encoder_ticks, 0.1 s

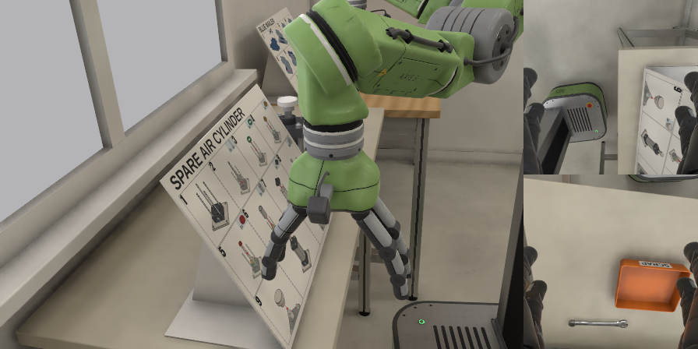R joints 25 -41 65 93 110 159 -5, 336 -314 978, 0 0 -100, 0 100 0, 126, tips 18 -74 147, 18 74 147, -18 74 147, -18 -74 147. L joints 55 13 48 47 128 138 -118, 371 609 983, 0 0 -100, 98 -18 0, 126, tips 18 74 147, 18 -74 147, -18 -74 147, -18 74 147. Torso joints 805. Base. Camera 357 1086 1339, 17 -88 -44, -99 -15 -8
2327,1584,2783,3106,3300,3861,1997,126,18,-74,147,18,74,147,-18,74,147,-18,-74,147,2674,2195,2591,2586,3501,3619,709,126,18,74,147,18,-74,147,-18,-74,147,-18,74,147,805,0,0,2048

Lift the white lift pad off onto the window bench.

2326,1588,2784,3101,3300,3862,1997,126,18,-74,147,18,74,147,-18,74,147,-18,-74,147,2674,2195,2591,2586,3501,3619,709,126,18,74,147,18,-74,147,-18,-74,147,-18,74,147,805,0,0,2048
